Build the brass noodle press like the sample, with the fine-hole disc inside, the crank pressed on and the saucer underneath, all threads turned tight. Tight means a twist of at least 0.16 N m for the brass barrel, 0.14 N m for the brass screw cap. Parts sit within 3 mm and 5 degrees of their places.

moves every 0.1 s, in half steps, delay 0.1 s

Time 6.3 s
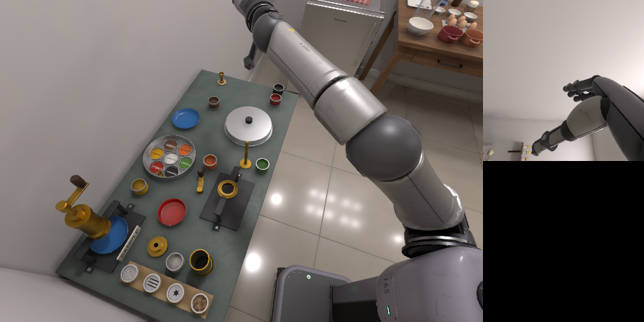C558 R508573410528545585426454549080t513490603i518589604m503590605r489590602e551565297

R475616497465476514500
R463652486454468521500
R450674462448462531500e525488548
R436678431443460543500
R427662398443462553500e541482560
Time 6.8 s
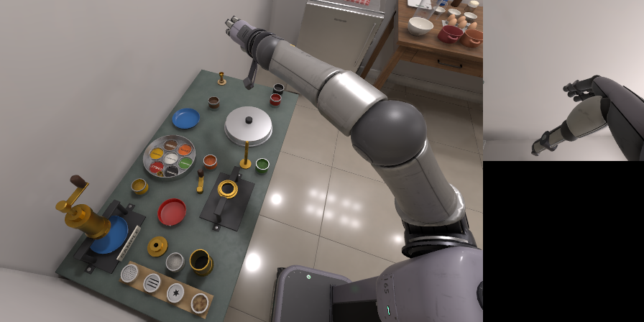C558 R500603407503571571422457546080t513490603i518589604m503590605r489590602e555563304

R423634370446466563500e549482568
R429598349451474567500e557482571
R439560338456486567500e561486570
R455526336460498562500e564490569
R475500341463508552500e563496566
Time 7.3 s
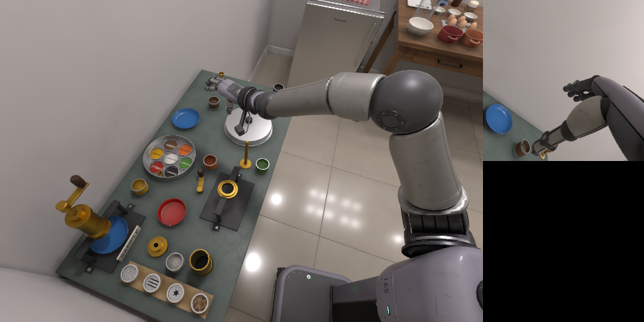C558 R483628377455580539437441550080t513490603i518589604m503590605r489590602e566559318

R494482352467512541500e560500561
R511472369474514529500e555502553
R522468386478514519500e549504546
R526470407483512511500e542506537
R527474429488510504500e532506527
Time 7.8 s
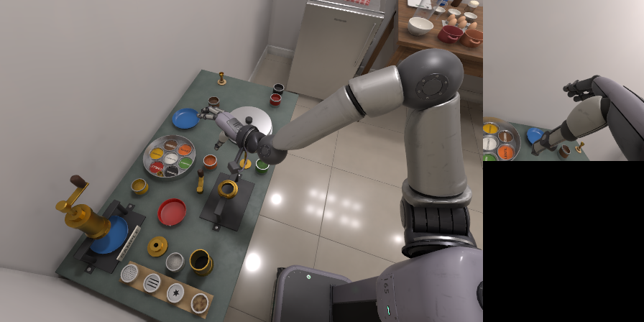C558 R482624348438573528459439568080t513490603i518589604m503590605r489590602e577560328

R520482452491506501500e523504519
R512490473
hold
hold
hold
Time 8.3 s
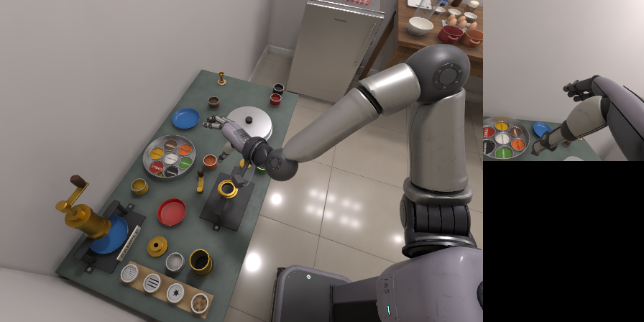C558 R486622341438574527462442572080t513490603i518589604m503590605r489590602e580560330

hold
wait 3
B501499501
B504493505
B511483511
B519471519
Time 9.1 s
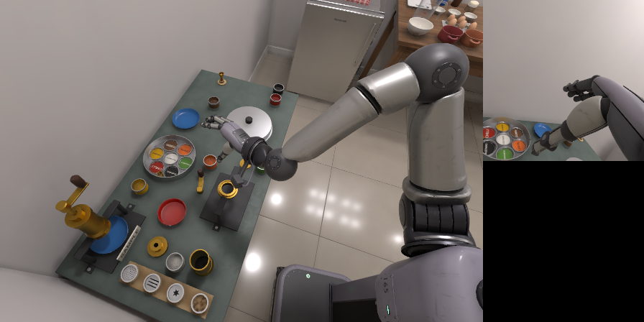C558 R483621341438574526461442571080t513490603i518589604m503590605r489590602e577560334

B525461525
R492506510 B530454530
B533451533
B534450534
B532451533
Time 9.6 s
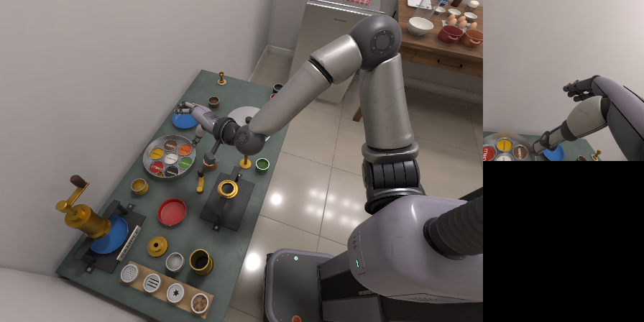C558 R464622354435574519454442567080t513490603i518589604m503590605r489590602e561560351

B529455531
B525462526
B519471520
B512481513
hold
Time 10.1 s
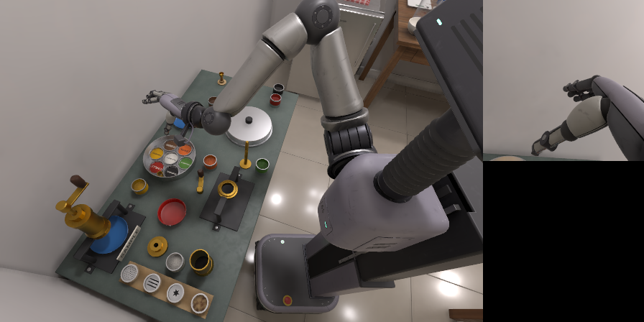C558 R443622362434574512447442562080t513490603i518589604m503590605r489590602e538560372

hold
hold
hold
hold
hold
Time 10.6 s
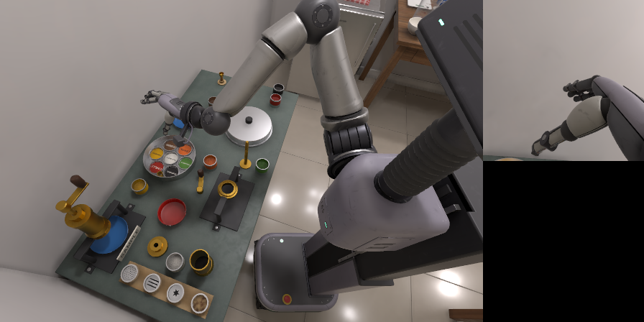C558 R444622362434574513447442562080t513490603i518589604m503590605r489590602e538560372

hold
hold
hold
Ri499500500m500494500r500499500
R500500500i498500500m500472495r500483501
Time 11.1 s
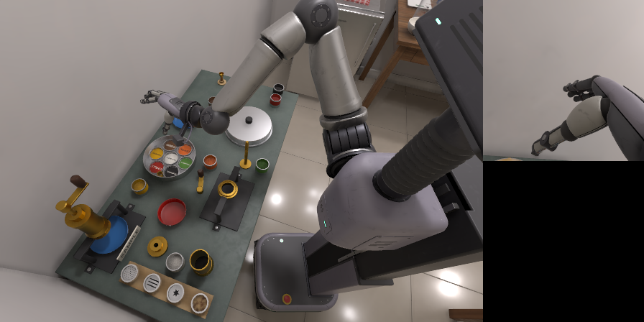C558 R444622362434574513447442562080t513490603i518589604m503590605r489590602e538560372

Ri496500500m501453477r501456489
Ri496500500m502455463r502446464
Rm502474466r502462455
Rm501491479r501485464
hold
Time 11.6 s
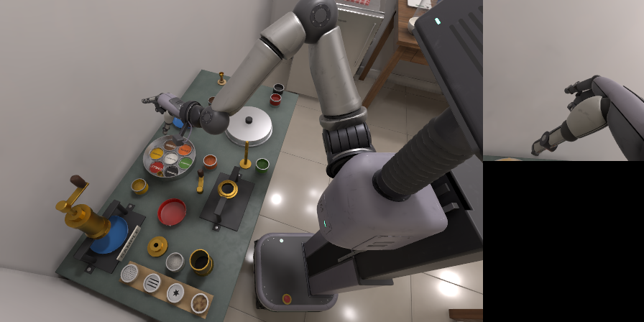C558 R444622362434574513447442562060t513490603i513588604m505537568r491534561e538560372

Rm500499495r500500494
R501498496t500504501i500496501
R499500485t500511501i500488501
R495506468t500512501i500488501
R487518437500500496500t500507502i500495501m500500499
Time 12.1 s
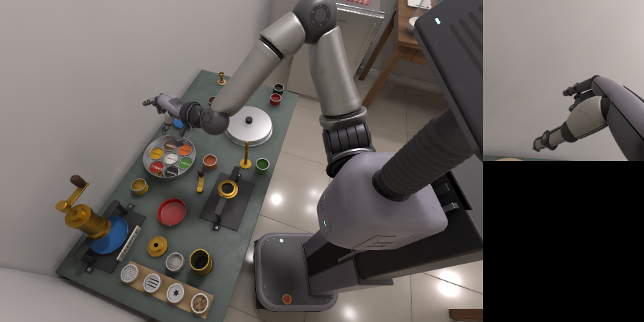C558 R443622360434574513447442562046t513498605i513577606m505536563r491534555e537560371

R481532409497500492500t501524500i501480500m500500498r500500498
R475546386490496488500t500503500i500499500m500500499r501500500
R472560370481492488500t501520498i501481498m500500499r500500499
R472570363473490498500t503536487i504466486m500500497r500500498
R473574362469488508500t499493499i499507499m500500501r500500501
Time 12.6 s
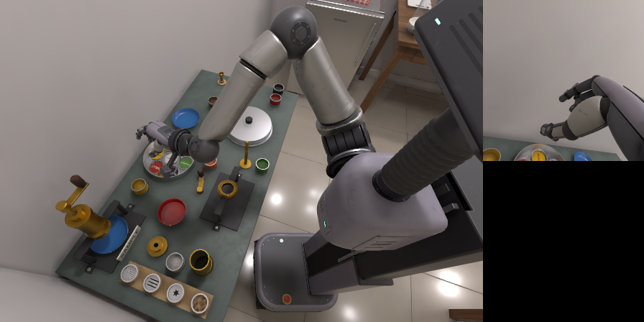C558 R438633337438578503442451565012t514521604i513555605m505536561r492534554e523563358

R475578362475488516500
R474578364485484518500i498529504m500500502
R477574374509474510500m500500501
R478566383531460497500
R477562391549446473500
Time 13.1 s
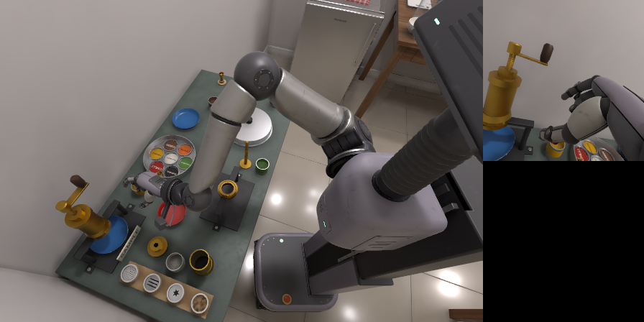C558 R432649309433574491436450558038t512504605i512574605m505536562r492534556e508576341

R475560396557438455500
R477554408551438444500
R479546419542440441500e497514456
R482542429533444442500
R482538433523446451500
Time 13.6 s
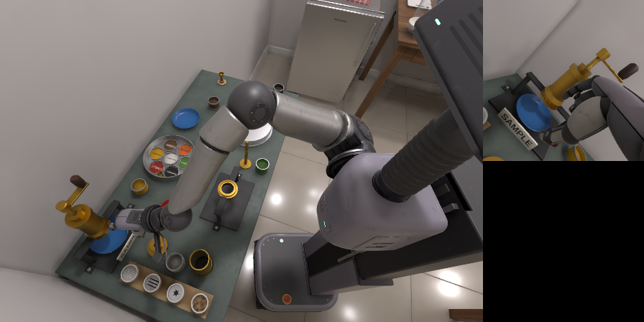C558 R427662290470595499405470507039t512504605i512574605m505536562r492534556e507580329

R484538434514446458500
R484538436509448465500
R484548436507448471500
R484562436504448478500
R487564448501458485500
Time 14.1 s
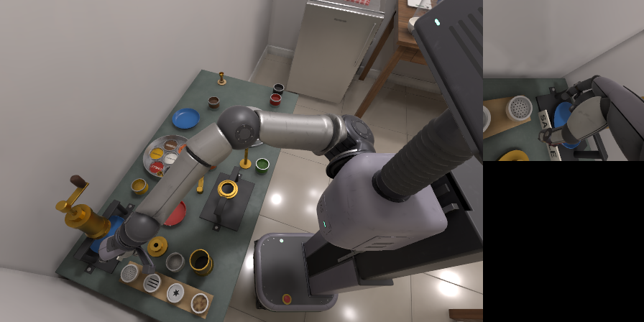C558 R424672276497600500405497469039t512504605i512574605m505536562r492534556e500598328

R492554465500474494500
R498534482501486498500
hold
R501504498500498500500
hold
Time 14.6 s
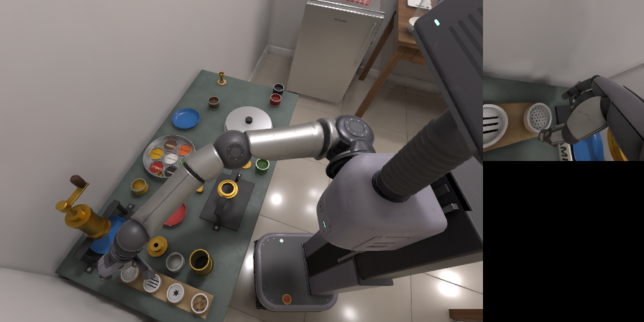C558 R423680271500600500410500457039t512504605i512574605m505536562r492534556e499610326

hold
hold
R505508498
R507520498499500502500
R507536498
R504544500
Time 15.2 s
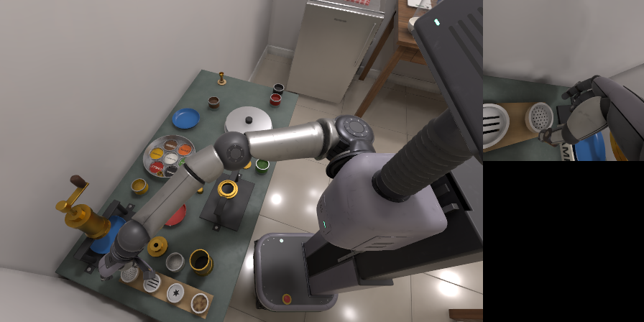C558 R423682271500600500410500457039t512504605i512574605m505536562r492534556e499612326

R504544500
R503536499
R503524499
hold
hold
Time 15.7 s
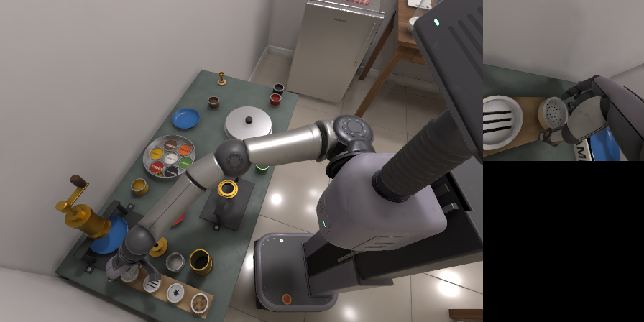C558 R424690271500600500410500457039t512504605i512574605m505536562r492534556e499617324

hold
hold
Rt500505500i500494500
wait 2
Rt500504500i500495500
Ri500495500
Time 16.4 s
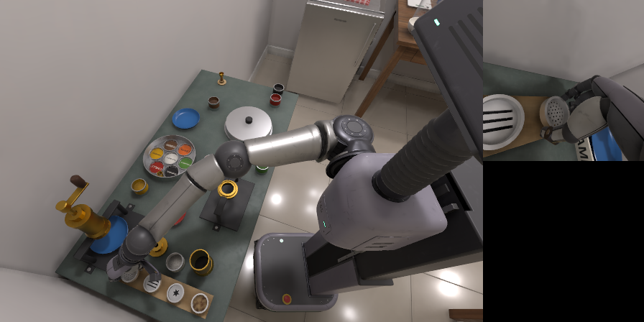C558 R424690271500600500410500457029t512509605i512566605m505536562r492534556e499617324

Rt500503500i500495500
Rt501500500i501499500
Rt501504500i501496500m500500499r500500499
Rt501509499i501492499m500500497r500500497
hold
Rt500510499i500491499m500500497
Ri501491499m500500497r500500498
Rr500500498
Rm500500497r500500498
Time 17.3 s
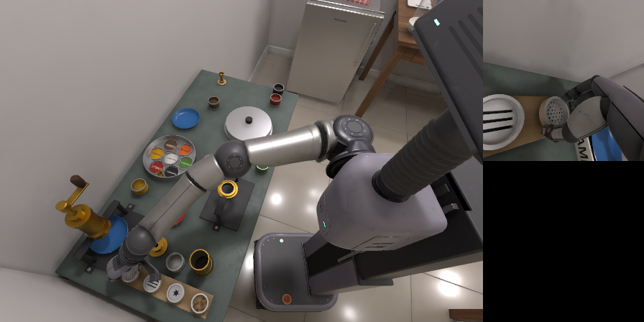C558 R424690271500600500410500457027t513511604i512565605m505536559r492534552e499617324

hold
Rm500500497r500500498
R503496499
R503486499
R502472501t501509499m500501498r500501498
R505454504
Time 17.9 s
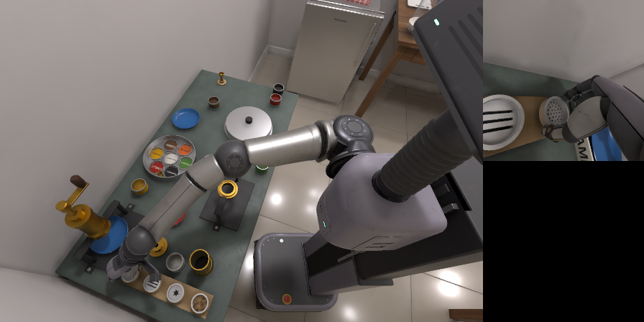C558 R424690271500600500410500457027t512511604i513565605m505536554r492534549e499615325

R510438512
R525428535e501406543
R543424561r499501499e509382566
R561428587
R573432602
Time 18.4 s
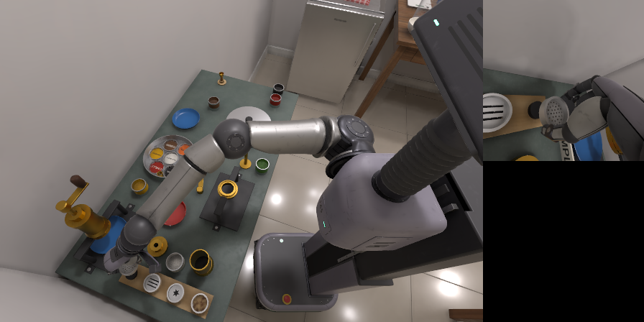C558 R428676278499600500410499457028t513511604i513565605m505537553r491535547e500596335

R579438613
R582444617
R584450617
R584454617e572424591
R584458617
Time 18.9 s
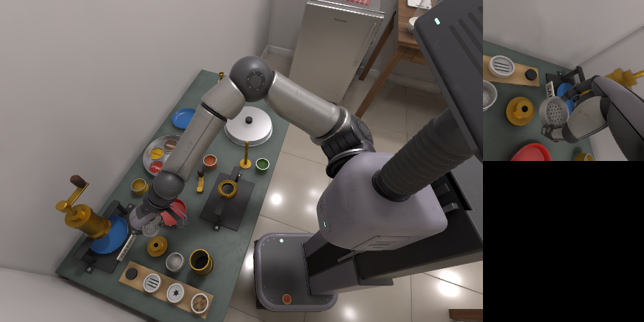C558 R444664302499600499410499457028t513511604i513565605m505537553r491536547e512574355

R585462620
R585470620
R583478619
R577490608
R566504591
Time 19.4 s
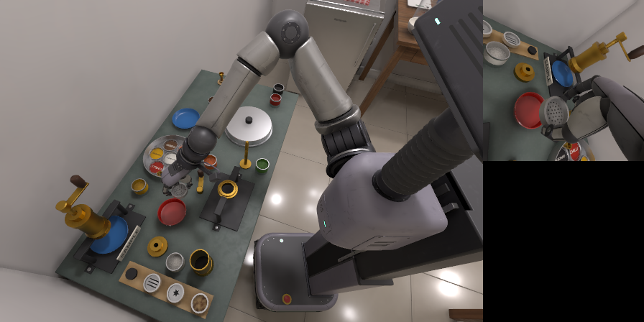C558 R462657328499600499409499458028t513511604i513565605m505537553r491536547e532567376

R548516561
R528522534
R512516513
hold
R502502501
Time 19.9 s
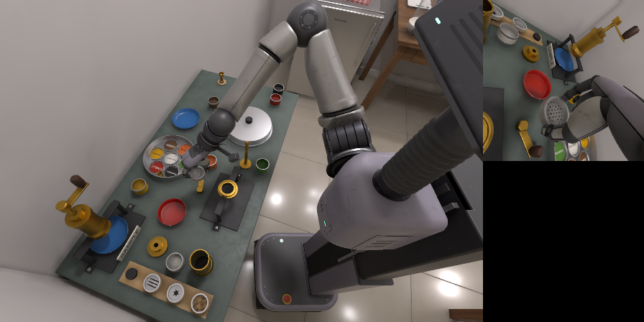C558 R470660339500600499410499457028t513511604i513565605m505537553r491536547e538569383

hold
hold
hold
B496502500
B484506500
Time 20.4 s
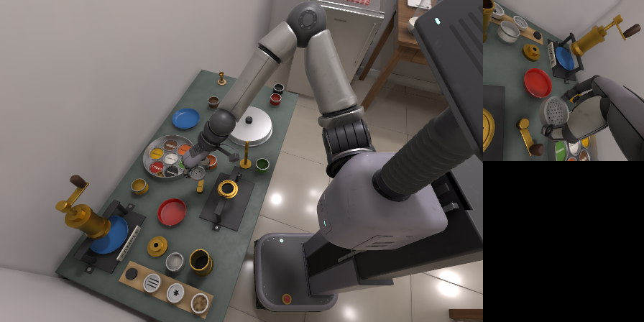C558 R470660339500600499410500457028t513511604i513565605m505537553r491536547e538569383

B469510500
B458514500
B455515500
B460514500
B472510500
